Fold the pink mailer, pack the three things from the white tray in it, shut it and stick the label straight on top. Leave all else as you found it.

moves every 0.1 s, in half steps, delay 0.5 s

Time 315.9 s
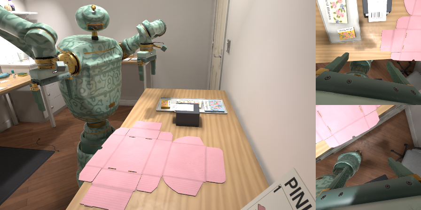C524 R409565408500600500455500411110e348489439 L486566486500600500454500411110e502510557

hold
R498494501 L498492501
R497478502e494484499 L497478502e490474503
R497460502499500498500e490468497 L497460502499500498500e484454505
R497448502e491458494 L496446501e479444506
R497448502e495458496 L497446502e480448503
R500454500e496460495 L500454500e482452503
R502458499e500460493 L503460500e486456501
R502462499e500462490 L503464500e487460500
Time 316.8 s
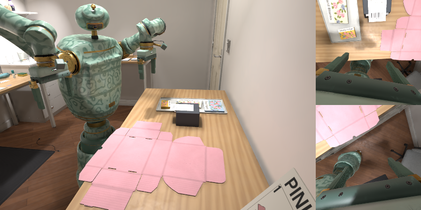C524 R410562408500600500455500411110e347488440 L486563487500600500455500411110e502508558

R502472499e501466484 L500474500e492466499
R503490500501500502500e503484488 L500490500501500502500
hold
L503502500
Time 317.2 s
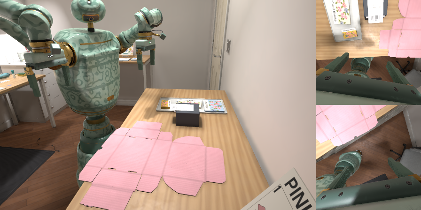C524 R409552408501600499455500411110e346479439 L486553487500600500454500411110e497497559

hold
hold
hold
L497500500498498501500
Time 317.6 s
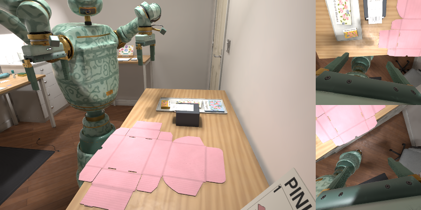C524 R409547408500600500455500411110e346472436 L486548487500600501455500411110e496490559

L492500496496496505500
R498498501 L485500494494492509500e502500503
L480500490491488514500e503498508
L473500488489484518500e506502511
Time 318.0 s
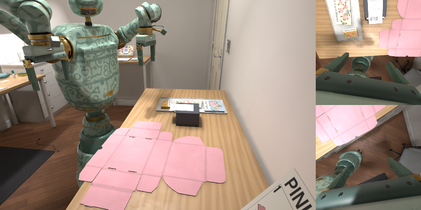C524 R410547408500600500455500411110e346473436 L486548487500600501455500411110e496491558

L468498484487478525500e510508513
L463492481487472532500e511508514
L456486475485468539500e513510518
L453480471484462545500e515512519
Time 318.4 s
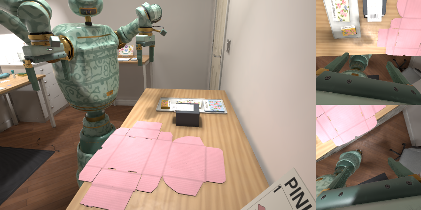C524 R410547408500600500455500411110e346473436 L484549485495600498458496409110e496491559

L452470466486456551500e515514524
L455458464486450558500e517514525
L460448460490444566500e517516529
L467434457493438573500e519520531
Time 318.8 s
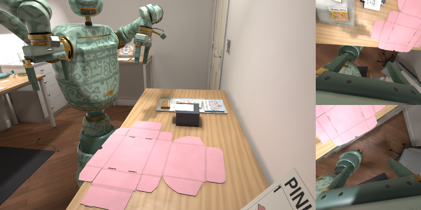C524 R410547408500600500455500411110e346473436 L477548482477596486477481404110e498492561

L481424455496434581500e519522531
L501414454501430590500e519524535
L523410455507428598500e517520535
L547412459510428606500e515520534
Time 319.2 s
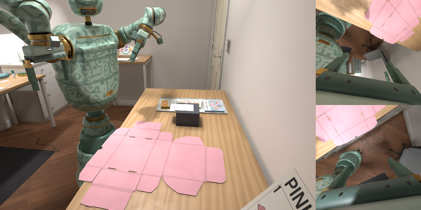C524 R410547408500600500455500411110e346473436 L467541474451580465519471406110e501494565

L573418464515426612500e516524538
L598432473517426618500e516528538
L618452483520428623500
L633480497520430625500
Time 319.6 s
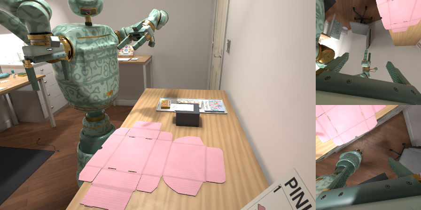C524 R410547408500600500455500411110e346473437 L465525465437545437571500430110e504498571

L641504511521430627500
L642534525522430629500
L634562541522430629500
L618588556523430626500
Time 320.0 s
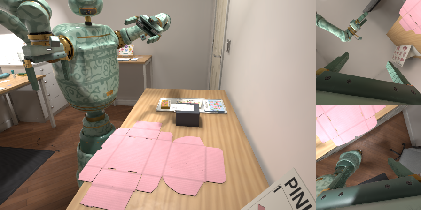C524 R409547408500600500455500411110e346473436 L482510458458510410569568475110e507502579

L599606571522432621500
L575618582523432616500
L550626592526432611500e501520537
L527624602530432603500e499518536
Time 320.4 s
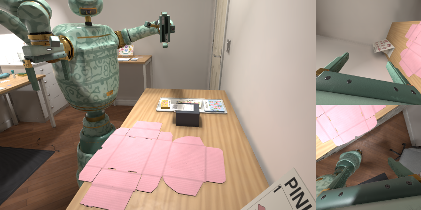C524 R410547408500600500455500411110e346473436 L511513460501507400488599507110e509507587

L512616612532432591500e497510532
L499602614533434580500e496506528
L486588614534436572500e497508525
L475576609534442562500e497508522
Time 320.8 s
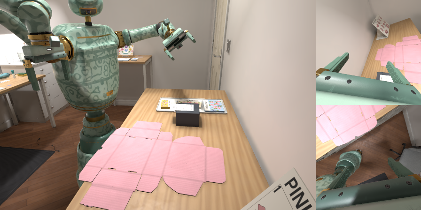C524 R410547408500600500455500411110e346473436 L529536476530539413416553495110e510512595

L470560603533448553500e496504521
L466546594532454546500e496504521
L464534585532460539500e496502515
L465528577530466533500e496502515
